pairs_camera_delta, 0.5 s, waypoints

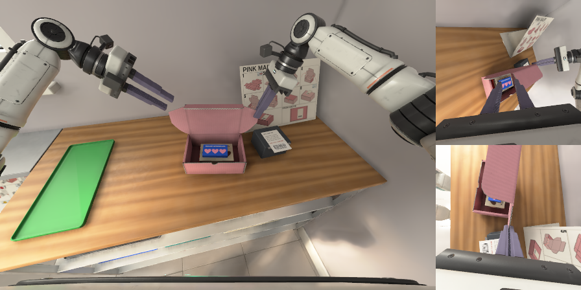R 147 -116 544, -29 64 71, -1 -75 67, 2. L -168 -141 474, 72 35 59, 69 -43 -59, 35. Base. Head 0 48. Camera 1356, 0 -67 -74

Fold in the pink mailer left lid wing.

R: position x=+0 y=+0 z=+0 rotation rx=-0.2 ry=+0.1 rz=+0.1 grip=-2 | L: position x=-9 y=-6 z=+8 rotation rx=+13.9 ry=+4.3 rz=+26.6 | base forward=+0 left=+0 turn_left=+0.0 | head pan=+0.0 tilt=-0.1
